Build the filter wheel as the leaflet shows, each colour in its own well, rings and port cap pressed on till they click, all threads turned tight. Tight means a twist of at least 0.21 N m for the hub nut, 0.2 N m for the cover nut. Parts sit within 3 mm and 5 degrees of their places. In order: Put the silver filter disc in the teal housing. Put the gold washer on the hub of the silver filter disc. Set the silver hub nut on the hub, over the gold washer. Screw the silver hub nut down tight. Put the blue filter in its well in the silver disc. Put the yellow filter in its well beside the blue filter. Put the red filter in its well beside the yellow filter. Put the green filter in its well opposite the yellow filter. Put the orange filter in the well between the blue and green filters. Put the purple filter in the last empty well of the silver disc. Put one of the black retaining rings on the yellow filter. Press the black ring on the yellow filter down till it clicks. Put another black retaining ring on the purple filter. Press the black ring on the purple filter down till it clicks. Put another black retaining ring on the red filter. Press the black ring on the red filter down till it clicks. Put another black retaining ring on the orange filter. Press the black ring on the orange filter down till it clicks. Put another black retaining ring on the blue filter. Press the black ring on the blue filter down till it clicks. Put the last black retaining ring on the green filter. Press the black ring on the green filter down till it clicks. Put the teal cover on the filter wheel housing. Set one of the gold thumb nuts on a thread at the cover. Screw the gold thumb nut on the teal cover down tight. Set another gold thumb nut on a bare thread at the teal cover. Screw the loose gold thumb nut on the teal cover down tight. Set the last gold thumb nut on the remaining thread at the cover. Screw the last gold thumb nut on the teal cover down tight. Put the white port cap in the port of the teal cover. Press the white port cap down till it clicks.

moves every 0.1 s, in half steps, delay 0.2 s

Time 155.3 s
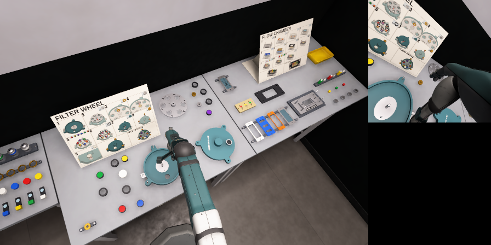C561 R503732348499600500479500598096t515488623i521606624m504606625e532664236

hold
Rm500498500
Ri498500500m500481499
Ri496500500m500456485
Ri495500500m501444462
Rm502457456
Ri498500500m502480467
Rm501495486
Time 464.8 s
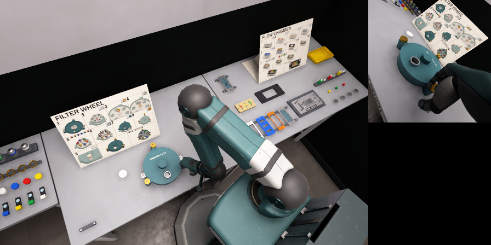C561 R522763332500600500425500566022t515521624i516570625m506544574e517631341

R529500532500516500500i498502500
R539500526500518500500
R545500501500512500500i499495500
R537500474i500496500
R512500464500494500500i500498500
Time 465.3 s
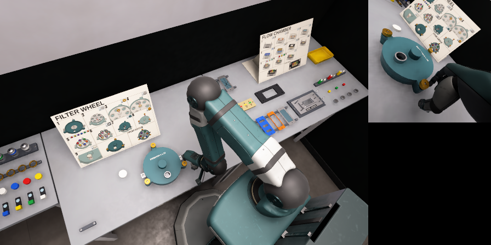C561 R530763336500600500433500574023t515521624i515574626m506544574e524631348

R485500465500484500500
R470502470500482500500
R458502479500482500500i501502500
R453502504i501504500
R461500527
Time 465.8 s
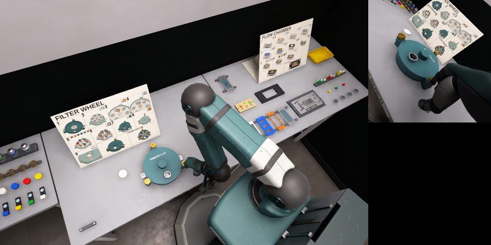C561 R526763329500600500425500566022t515520624i515571625m506544574e517633342

R487498535500506500500i500501500
R513500531500512500500
R522500526500514500500
R520500520500510500500i499498500
R500500513500502500500i499496500
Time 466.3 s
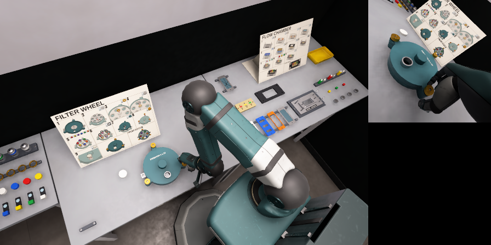C561 R524763337500600500430500571024t515521624i515576625m506544574e521630344

R479500506500496500500
R479500501
R492500501
hold
R500500500
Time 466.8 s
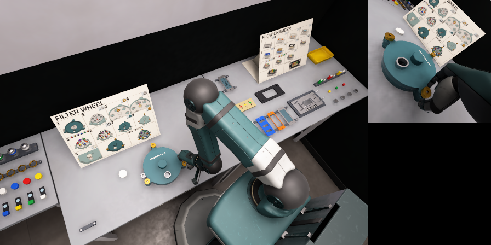C561 R521763338500600500429500570023t515520624i515572625m506544574e521628344

Ri501500500
hold
R500500500501498497500i500499500
R499500498505490496500t500504500i500494499
R497500497510482492500t501509499i501489498m500500497
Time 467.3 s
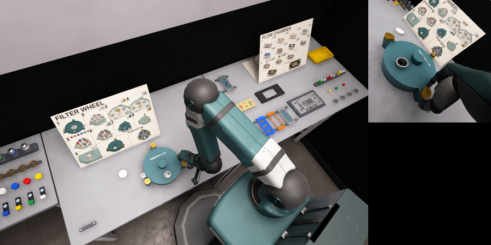C561 R521763338501600501427500569023t515521624i515572625m506544574e521628344

R499500496515470488500t502514498i502485497
R499500496520462484500t500498501i499504501m500500501
R500500494524458485500i499508501m500500502
R500500494529456485500t498492501i498509501
R500502494532456488500t499496500i499504500m500500501
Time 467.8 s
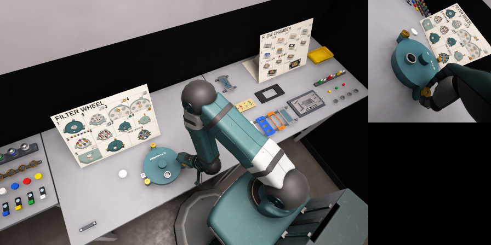C561 R521763338509597521409500542019t516523625i515570625m506544573e518629341

R500502494533458490500t500499500
R502502493533462492500i500499500
R502502493535466496500t500501500
R502502495529472498500
R501502496521482499500t500506500i500494500
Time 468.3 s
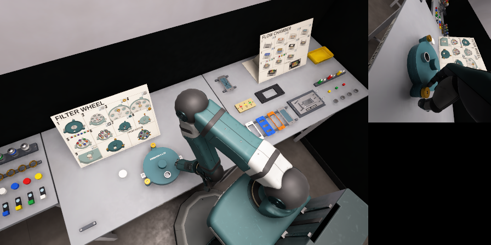C561 R521763337504586550400500509022t515521625i515573625m506544574e514638339

R501502497511490500500t500505500
Rt500505500i500494500
Rt500505500i501494500
R500500500500500500500i501494500
Rt500504500i501494500
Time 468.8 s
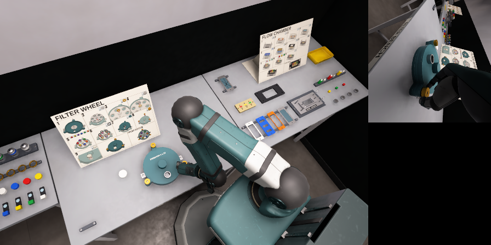C561 R521763337500581559400500500013t515527624i515566626m506544574e513643338

Rt500506498i500493498
Rt502518494i503481493m500500497
Rt503530488i505470486
Rt503532487i506468485m500500497
R500498500496502501500t503532486m500500497
R499498503481516500500i505468485m500500497
R498496507465532502500m500500497
